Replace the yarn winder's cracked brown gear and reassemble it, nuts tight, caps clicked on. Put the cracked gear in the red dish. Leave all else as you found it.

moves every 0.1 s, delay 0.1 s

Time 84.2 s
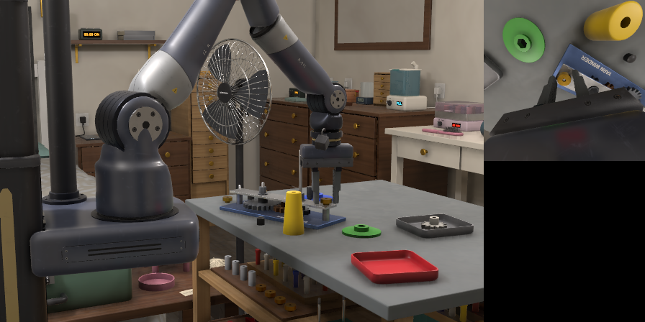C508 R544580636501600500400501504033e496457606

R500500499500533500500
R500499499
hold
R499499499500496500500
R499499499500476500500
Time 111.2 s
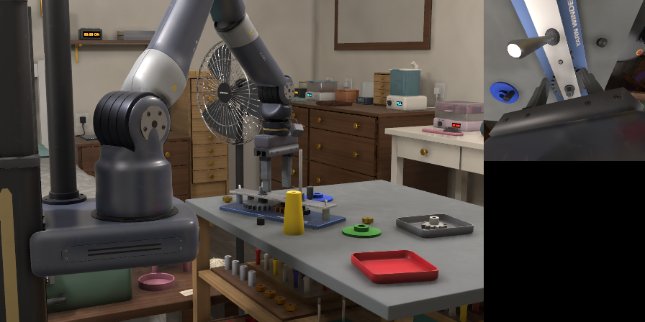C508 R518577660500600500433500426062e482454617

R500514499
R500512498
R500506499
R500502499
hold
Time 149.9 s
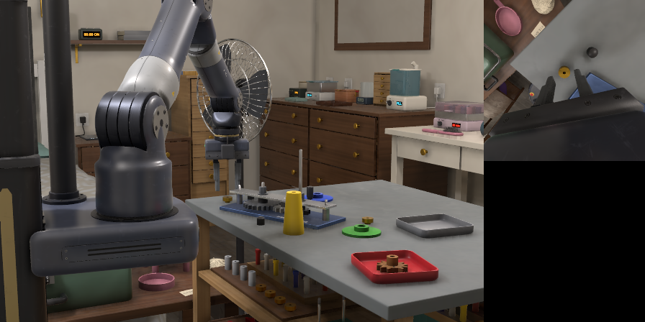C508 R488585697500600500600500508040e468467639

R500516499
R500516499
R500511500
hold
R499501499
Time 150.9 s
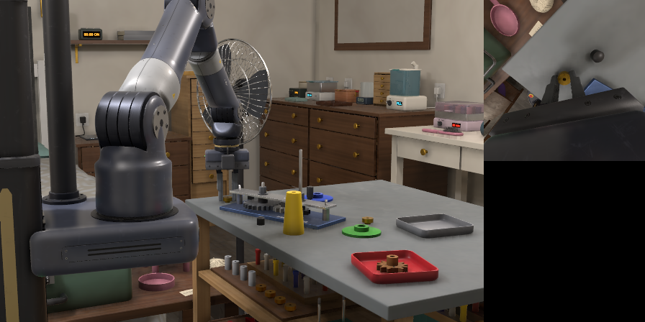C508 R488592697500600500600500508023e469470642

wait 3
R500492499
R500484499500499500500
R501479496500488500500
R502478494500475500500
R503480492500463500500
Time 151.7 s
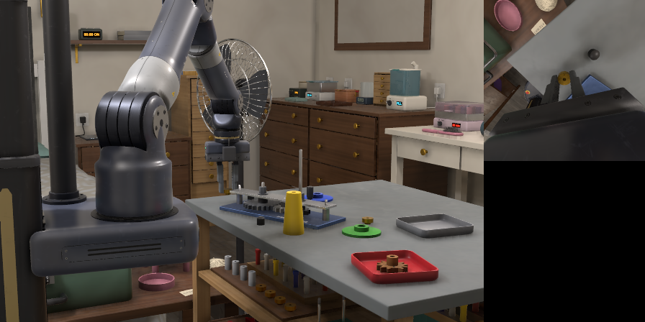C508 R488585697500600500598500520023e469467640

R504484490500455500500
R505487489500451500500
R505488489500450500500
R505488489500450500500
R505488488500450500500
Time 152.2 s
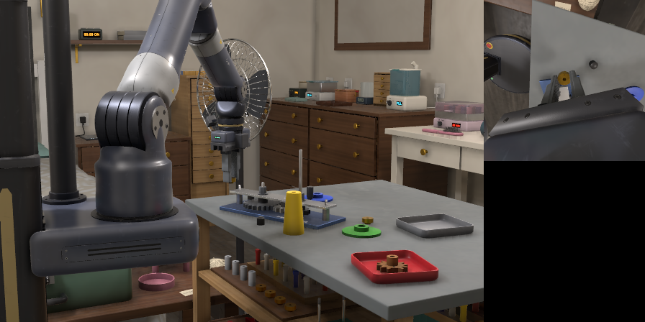C508 R490577692500600500548500588023e469461634

R506489487500450500500
R506489487500450500500
R505490487500450500500
R505490487500451499500
R506493486500455499500
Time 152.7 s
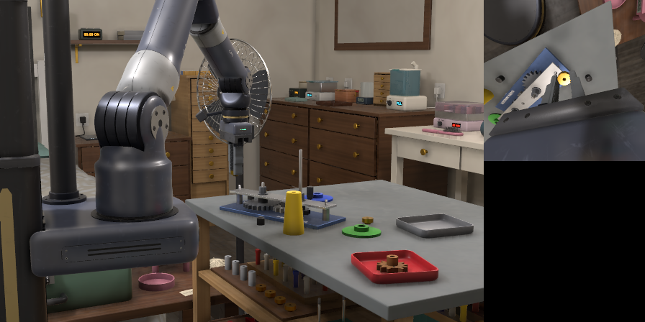C508 R493571685499600500457500590023e469456628

R506497487500462500500
R504505491500478500500
R502510496500492500500
R500508499
hold
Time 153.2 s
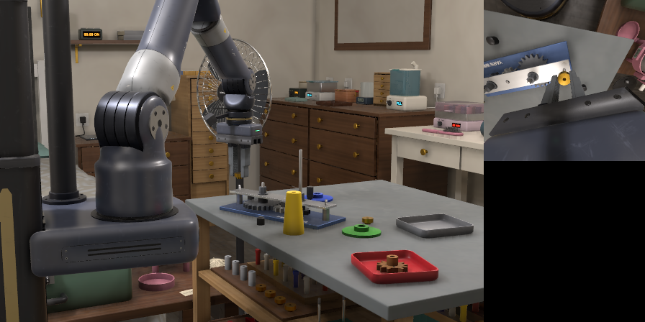C508 R496573681500600500422500562023e470455625

hold
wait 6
R500502499
R500506498501499500500
R500509498
R500510499
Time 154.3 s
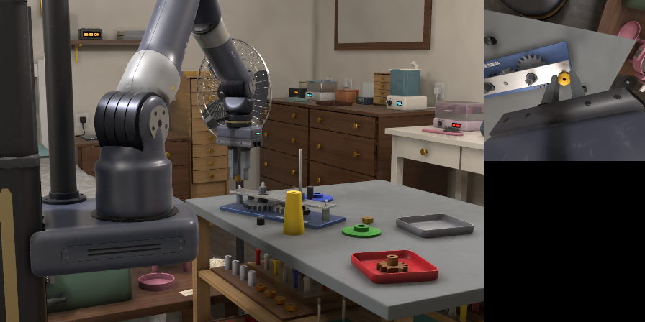C508 R496575681500600500422500562023e470456626

R500509500
R500508499
hold
hold
R500501499500523500500
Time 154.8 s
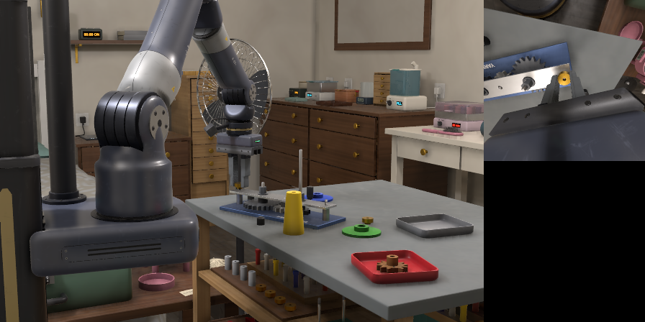C508 R496579681500600500421500562023e472458628

R500501499500547500500
R500501499500556500500
R500501499500555500500
R500501499500556500500
R500501499501557500500
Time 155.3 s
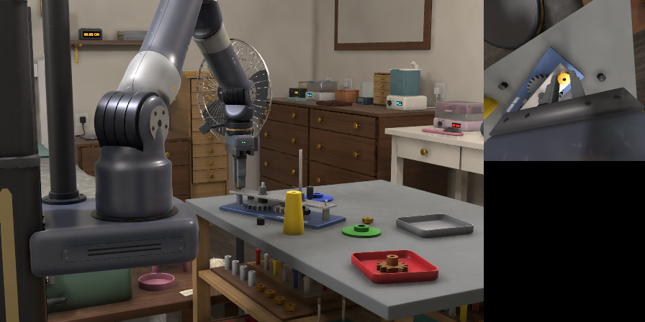C508 R496579681500600500484500599023e471458628

R500501499501556500500
R500501499500556501500
R500501499501555501500
R500501499501555500500
R500501499500556500500
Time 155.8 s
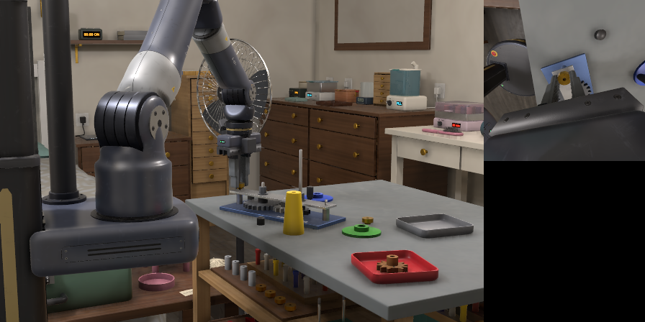C508 R496579681500600500578500563023e471458628

R500501499500556500500
R500501499501556500500
R499501499501556500500
R500501499500555501500
R500501499501556501500
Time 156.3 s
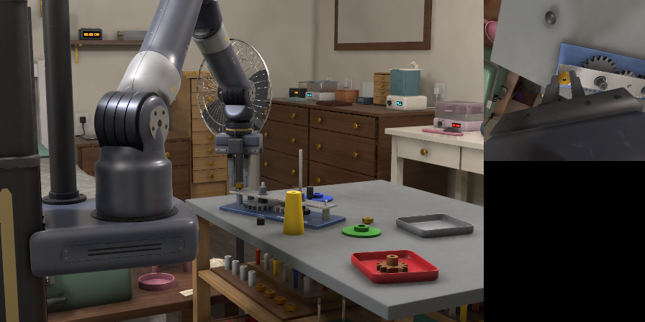C508 R496579681500600500594500465023e471458628

R500501499501556500500
R500501499500557500500
R500501499501557501500
R500501499501556500500
R500501499500556500500
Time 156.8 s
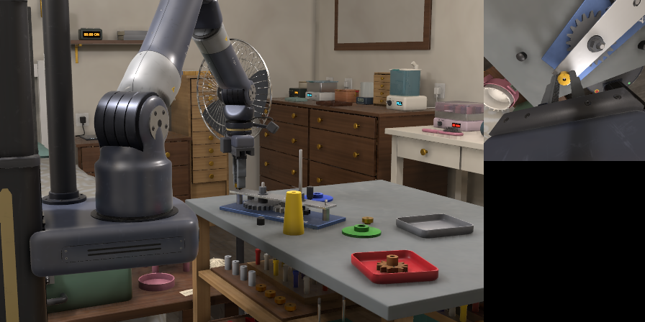C508 R495579681500600500517500401023e471458628

R500501499501555501500
R500501499501556500500
R500501499500556500500
R500500499500555500500
R500500499501555500500
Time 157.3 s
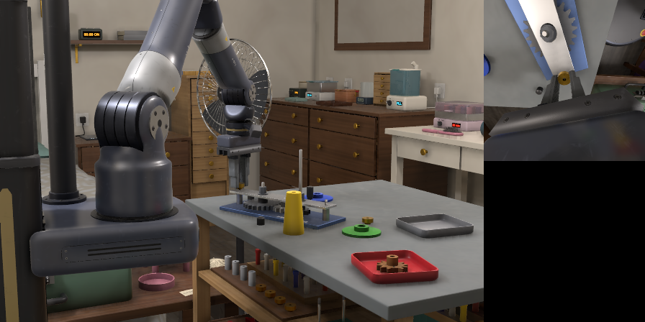C508 R496579681500600500423500436023e472458629

R500500499501556500500
R500500499500552500500
R500500499500533500500
hold
hold
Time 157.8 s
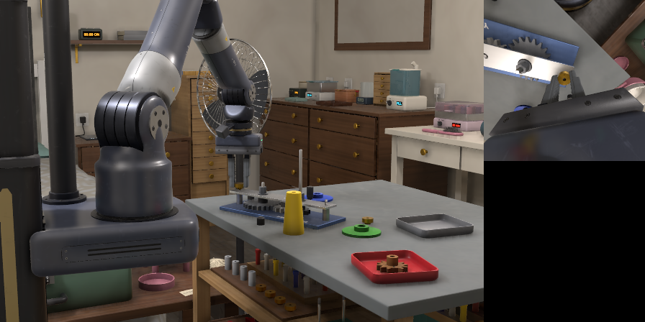C508 R496579681500600500402500521023e471458629

hold
R500500499500500500510
hold
hold
hold
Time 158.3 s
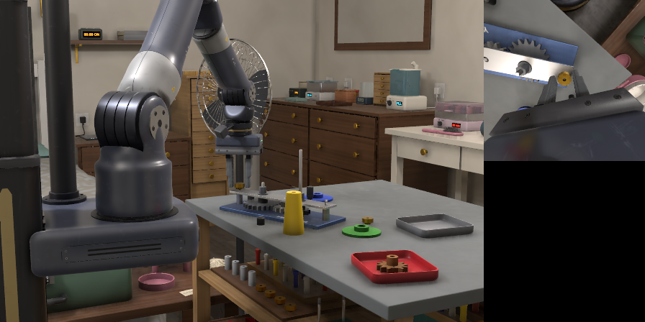C508 R496579681500600500403500522033e471458629

R500499499501487500500
R500499499500465500500
R500499499500450500500
R499499499500445500500
R500499499500444500500
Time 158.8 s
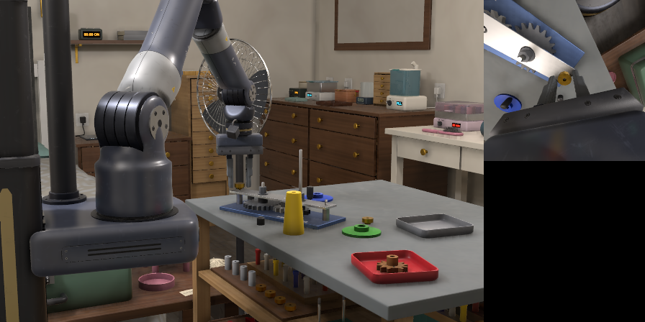C508 R496579681500600500403500478033e472458628

R500499499500444500500
R500500499500444500500
R500500499500443500500
R500499499500444500500
R500499499500444500500
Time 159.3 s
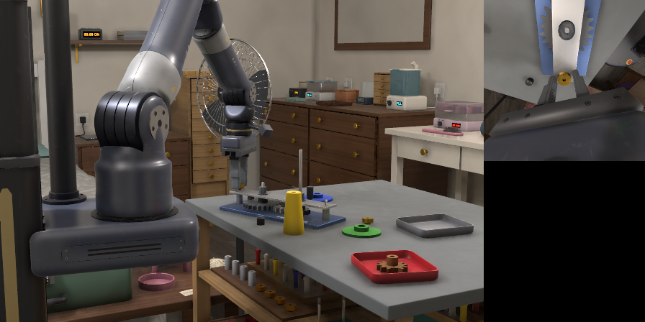C508 R496579681500600500471500404033e472458629

R500499499500444500500
R500500499500444499500
R499500499500443499500
R499499499500445500500
R500499499500445500500
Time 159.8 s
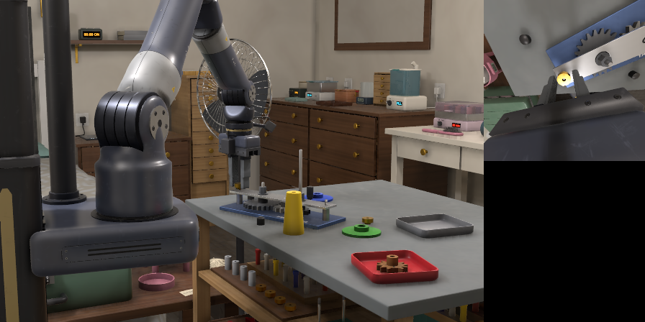C508 R495579681500600500570500428033e471458629

R500499500500444500500
R500499500500444500500
R500499499500444500500
R500500498500444500500
R500500499500444500500
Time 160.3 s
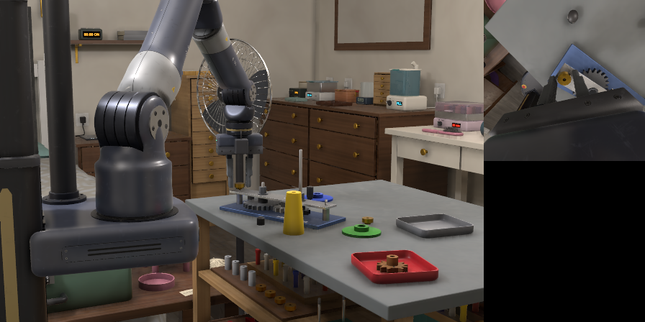C508 R496579681500600500597500525033e472458628

R500499499500444499500
R500499499500444499500
R500499499500444500500
R500500499500443500500
R500500499500443500500
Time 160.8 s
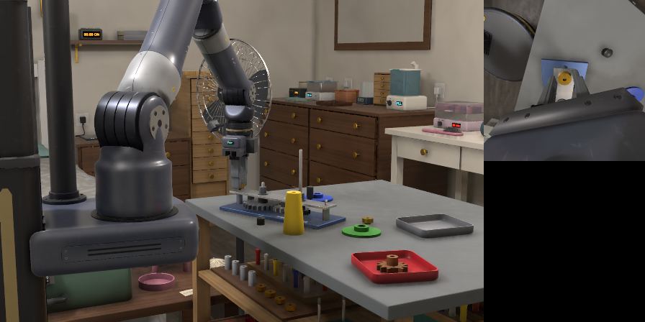C508 R496579681500600500526500597033e472458628

R499499499500444500500
R500499500500458500467
R500499499501480500500
hold
hold
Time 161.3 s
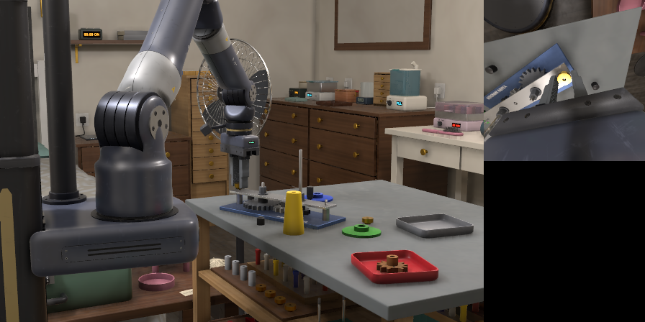C508 R496579681500600500447500585024e472458628

hold
hold
R500499499500513500500
R500499499500535500500
R500499499500551500500
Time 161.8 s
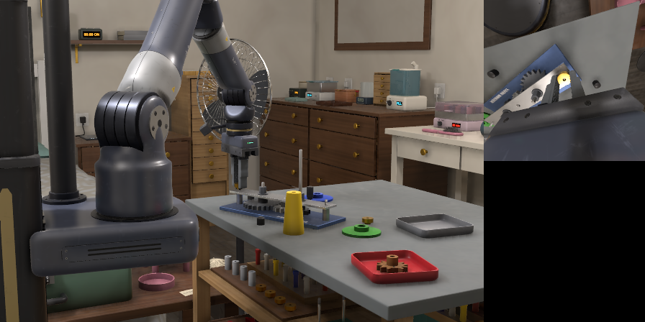C508 R496579681500600500460499592023e472458628

R500499499500555500500
R500499499500556500500
R500499499500556501500
R500499499500556501500
R500499499500555500500
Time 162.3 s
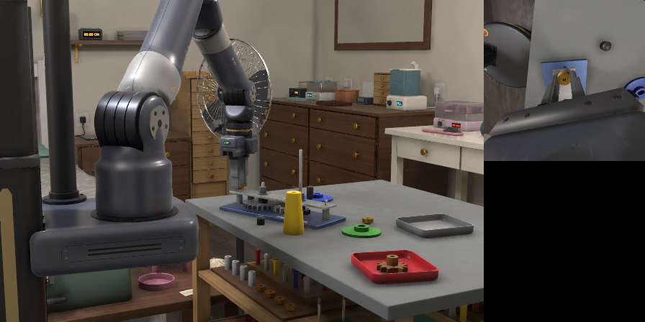C508 R496579681500600500558500581023e472458628

R500499499500557500500
R500499499500557501500
R500499499501556501500
R500499499501556500500
R500499499500556500500
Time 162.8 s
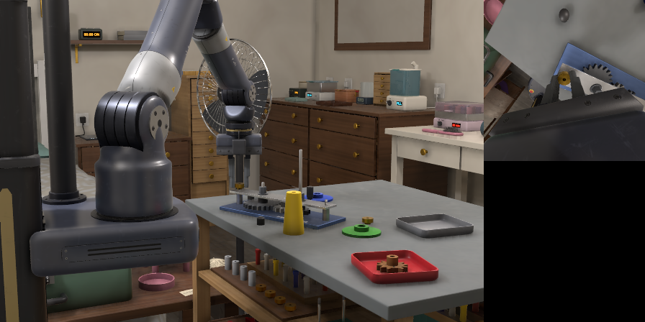C508 R496579681500600500599500489023e472458628

R500499499500557501500
R500499499501556500500
R500499499501555500500
R500499499501557501500
R500499499501556501500
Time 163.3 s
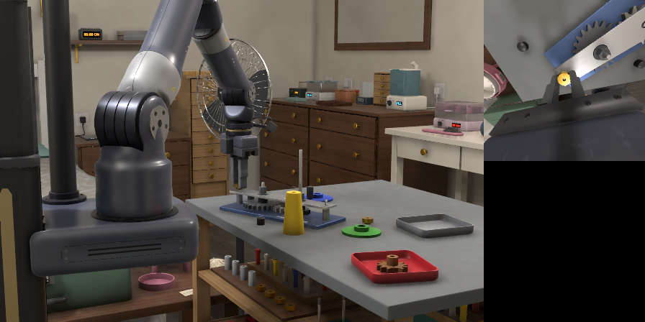C508 R495580681500600500539500408023e471458629

R500499499501555500500
R500499499501555500500
R500499499501556500500
R500499499501557500500
R500499499501556500500
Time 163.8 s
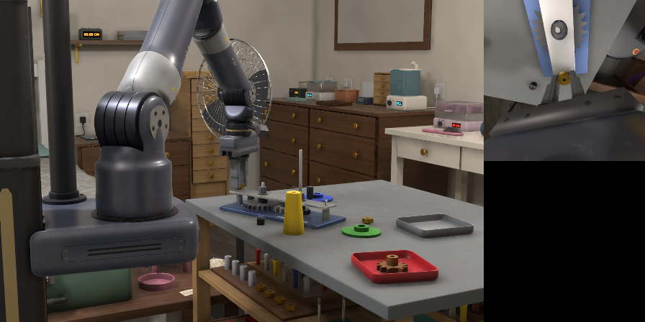C508 R495580681500600500439500421023e471458629

R500499499501556500500
R500499499501556500500
R500499499501557500500
R500499499501544500500
R500499499500520500500
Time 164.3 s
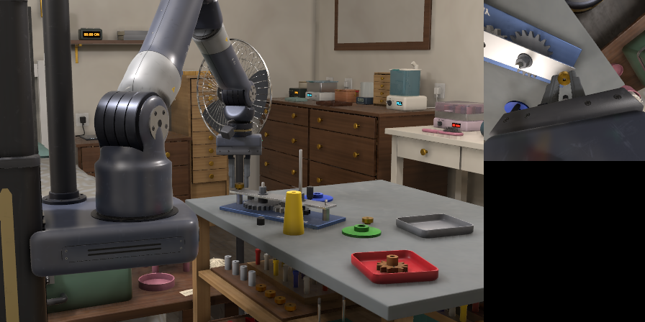C508 R496580681500600500401500512023e472458629

R500499499500505500500
hold
hold
R500499499500500500510
hold
hold
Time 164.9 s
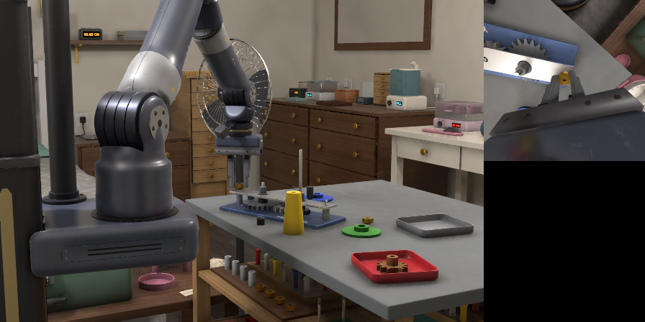C508 R496580681500600500402500522026e472458629

hold
R500500499500487500500
R499500499500465500500
R499499499500450500500
R500499499500445500500
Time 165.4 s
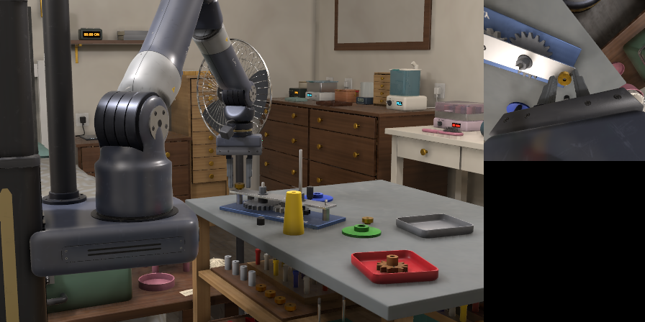C508 R496580681500600500400500498033e472458629

R500499499501444500500
R500499499501444500500
R500499499500443500500
R500500499500443499500
R500500499500444499500
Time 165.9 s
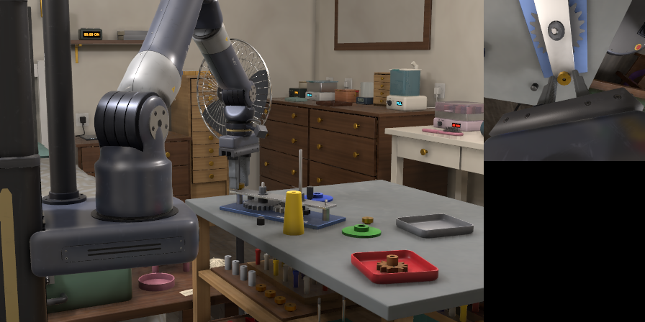C508 R496579681500600500452500412033e472458629

R500499499500444500500
R500499499500445500500
R500499499500444500500
R499499499500444500500
R500499499500444499500
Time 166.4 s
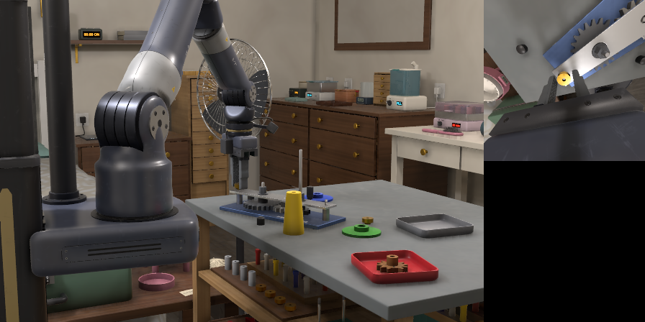C508 R496580681500600500553500415033e472458628

R500499499500445499500
R500499499500444500500
R500500500500444500500
R500500499500444500500
R500499499500444499500
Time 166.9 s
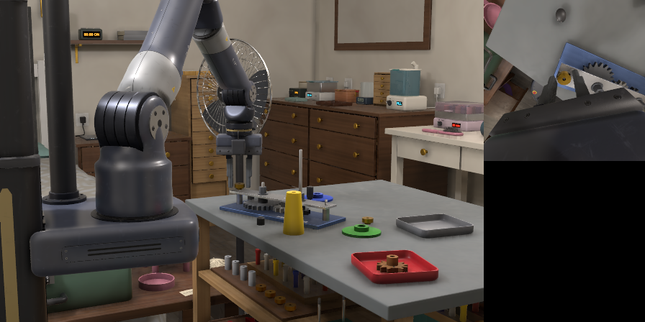C508 R496580681500600500600500504033e472458628

R500499499500443499500
R499499499500444500500
R500499499500443500500
R500499499500444499500
R500500499500444499500
